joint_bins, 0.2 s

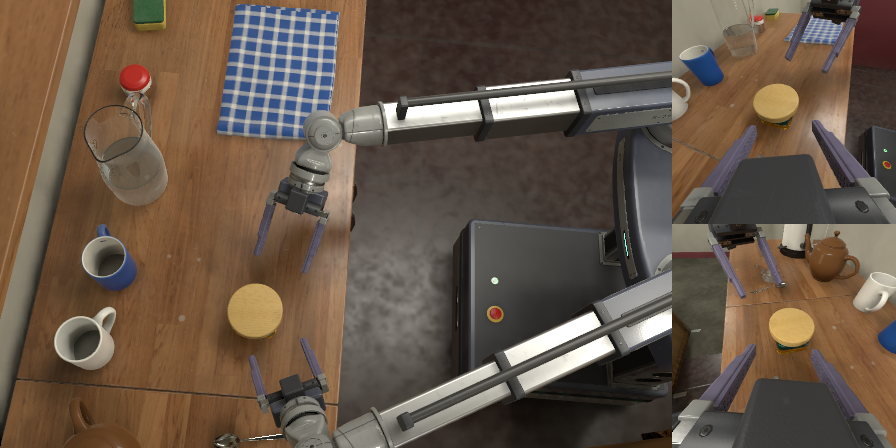R joints -13 146 146 49 -68 -71, 778 162 103, 22 76 -61, 96 -28 -1, 80. L joints 28 151 172 52 -93 -92, 766 335 103, 32 -72 -61, -91 -40 0, 80. Torso joints 630. Camera 710 538 1276, -2 -36 -93, -100 -7 5

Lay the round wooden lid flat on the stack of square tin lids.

done
